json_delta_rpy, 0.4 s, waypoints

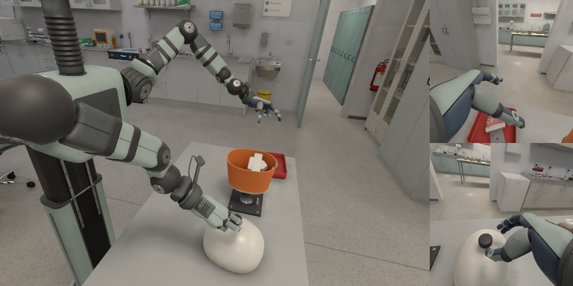R 546 -21 997, 28 58 -77, 90 -43 0, 45, tips 13 10 104, 20 68 105, 5 68 105, -8 34 55. L 541 451 1102, 54 -54 -64, -72 -70 -1, 81, tips 13 11 103, 20 -86 105, 5 -90 105, -9 -34 55. Base. Camera 665 -438 1448, -33 82 -47, 92 40 4

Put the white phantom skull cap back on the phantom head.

{"right": {"position": {"x": 7.3, "y": 18.0, "z": -22.5}, "grip": 0.52, "thumb": {"thumb_x": 0.1, "thumb_y": 2.5, "thumb_z": 0.0}, "index": {"index_x": 0.0, "index_y": -2.3, "index_z": 0.0}, "middle": {"middle_x": 0.0, "middle_y": -0.5, "middle_z": 0.0}, "ring": {"ring_x": 0.0, "ring_y": 0.0, "ring_z": 0.2}}, "left": {"position": {"x": 0.4, "y": 0.5, "z": -0.5}, "thumb": {"thumb_x": 0.2, "thumb_y": 0.0, "thumb_z": -0.3}, "index": {"index_x": 0.2, "index_y": -2.8, "index_z": -0.7}, "middle": {"middle_x": -0.1, "middle_y": -0.2, "middle_z": 0.0}, "ring": {"ring_x": 0.0, "ring_y": 0.0, "ring_z": 0.1}}, "base": {"forward": 0.0, "left": 0.1, "turn_left": 0.0}}
